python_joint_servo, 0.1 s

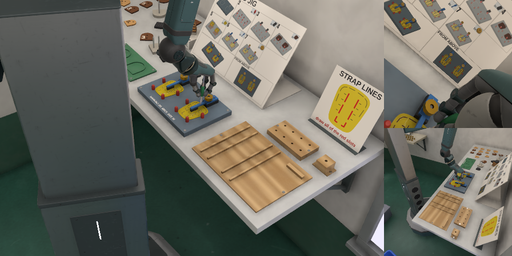R joints 69 77 119 -53 0, 214 -360 915, 0 0 -100, 35 -94 0, 2, tips 15 38 124, 24 52 125, 6 57 125. Torso joints 954. Base. Camera -922 -91 1823, 72 -15 -67, -19 -98 2
arm.servo_j([1.205, 1.353, 2.070, -0.929, 0.006])
arm.gripper.move(0.002)
arm.move_thumb(0.015, 0.038, 0.124)
arm.move_index(0.024, 0.052, 0.125)
arm.move_middle(0.006, 0.057, 0.125)
torso.move(0.954)
base.move(0.000, 0.000, 0.000)

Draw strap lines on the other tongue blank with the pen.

arm.servo_j([1.168, 1.374, 2.152, -1.031, 0.006])
arm.gripper.move(0.000)
arm.move_thumb(0.014, 0.045, 0.122)
arm.move_index(0.023, 0.051, 0.125)
arm.move_middle(0.006, 0.050, 0.122)
